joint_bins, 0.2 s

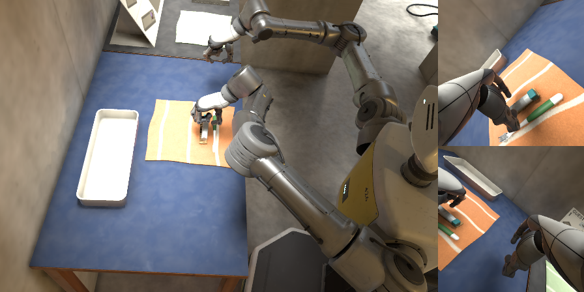R joints 27 84 -15 109 83 -63 11, 611 -489 137, 2 1 -100, 95 32 2, 16, tips 16 28 123, 17 74 124, 7 47 80, -11 44 71. L joints 106 -7 -95 70 74 -88 111, 585 -262 50, -3 17 -99, -97 -22 0, 17, tips 16 -27 123, 18 -74 124, 7 -47 80, -11 -44 71. Torso joints 601. Base. Camera 441 502 980, 7 -59 -80, -96 -25 10

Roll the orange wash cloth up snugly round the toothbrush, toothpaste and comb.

107 132 133 150 113 143 146 38 128 128 128 128 128 128 128 128 128 128 128 128 135 146 130 163 128 129 145 42 128 128 128 128 128 128 128 128 128 128 128 128 129 128 128 128
